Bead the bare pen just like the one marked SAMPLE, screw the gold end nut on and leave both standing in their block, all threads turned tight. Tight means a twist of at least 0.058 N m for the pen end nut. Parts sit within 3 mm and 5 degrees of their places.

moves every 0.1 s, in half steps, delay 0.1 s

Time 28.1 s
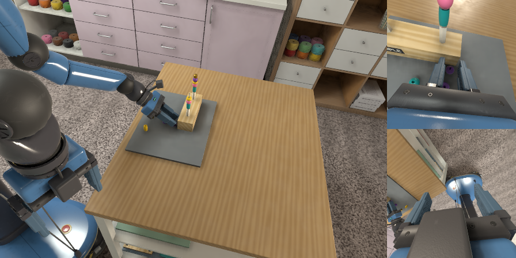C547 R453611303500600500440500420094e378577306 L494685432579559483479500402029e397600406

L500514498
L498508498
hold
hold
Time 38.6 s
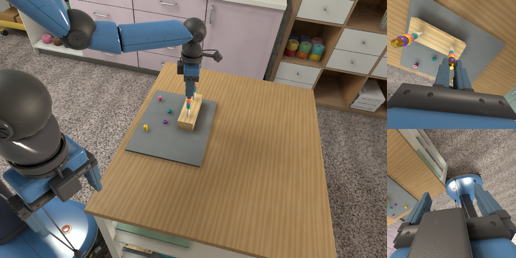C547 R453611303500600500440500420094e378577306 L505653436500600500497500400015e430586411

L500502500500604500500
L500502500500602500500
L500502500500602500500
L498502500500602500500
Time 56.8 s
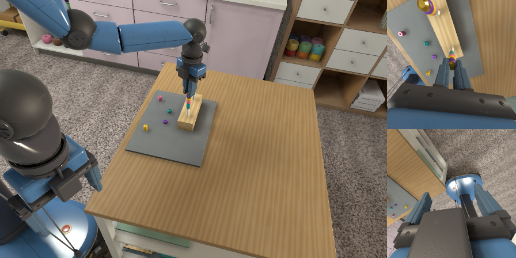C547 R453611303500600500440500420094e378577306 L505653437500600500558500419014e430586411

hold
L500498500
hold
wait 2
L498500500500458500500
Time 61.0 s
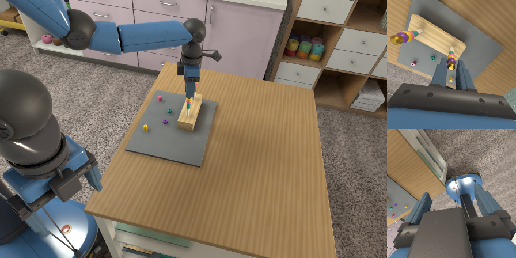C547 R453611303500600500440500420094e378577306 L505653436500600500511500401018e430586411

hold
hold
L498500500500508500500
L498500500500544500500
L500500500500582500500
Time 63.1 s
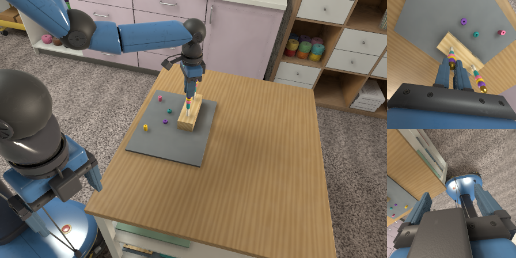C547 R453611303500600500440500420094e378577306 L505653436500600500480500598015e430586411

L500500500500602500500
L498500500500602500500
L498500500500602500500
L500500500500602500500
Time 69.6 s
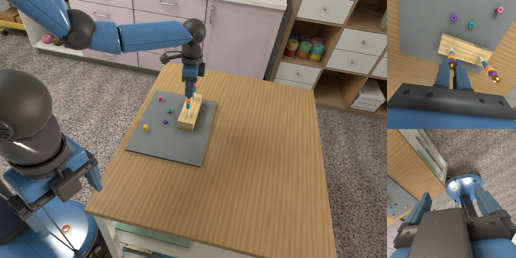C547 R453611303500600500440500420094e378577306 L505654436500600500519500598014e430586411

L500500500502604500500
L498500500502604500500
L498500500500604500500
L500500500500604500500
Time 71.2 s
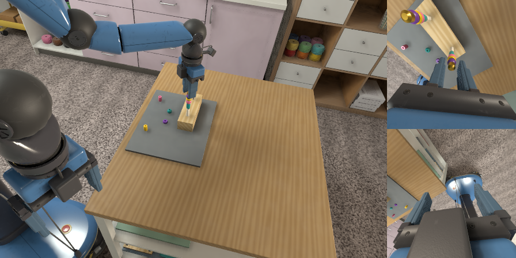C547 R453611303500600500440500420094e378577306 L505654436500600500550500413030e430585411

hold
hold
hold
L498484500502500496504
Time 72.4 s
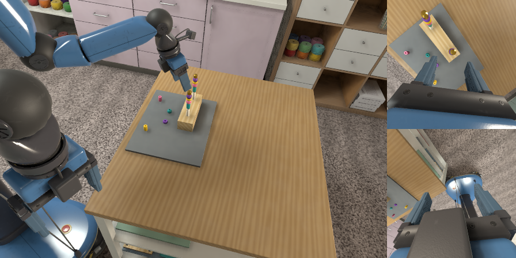C547 R453611303500600500440500420094e378577306 L499641434534593511549493413060e406598403

L471480491511500467500
L473478490511500467500
L475480490511500469500
L479484492508500477500
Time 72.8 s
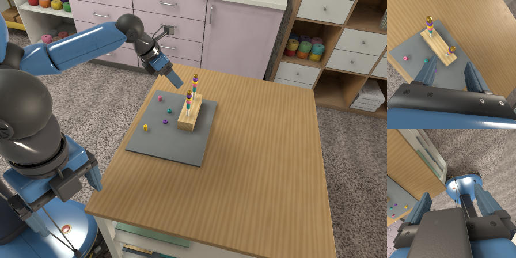C547 R453611303500600500440500420094e378577306 L492635432558579519546488412060e383603395

L486490495505500486500
L494494499503500492500
hold
hold
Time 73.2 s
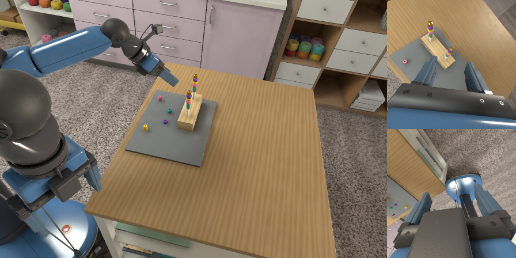C547 R453611303500600500440500420094e378577306 L490634431564574521545487412060e378603393

hold
L500500500
hold
hold
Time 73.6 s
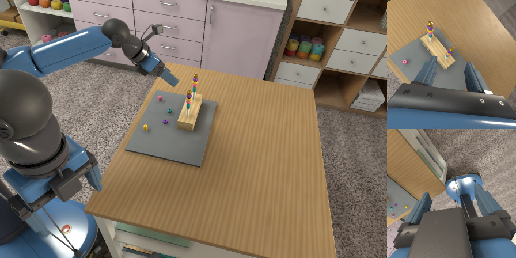C547 R453611303500600500440500420094e378577306 L490634431564574521545487412060e378603393

hold
hold
hold
hold
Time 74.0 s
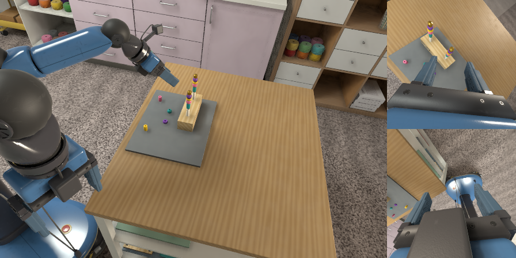C547 R453611303500600500440500420094e378577306 L490634431564574521545487412060e378603393

done
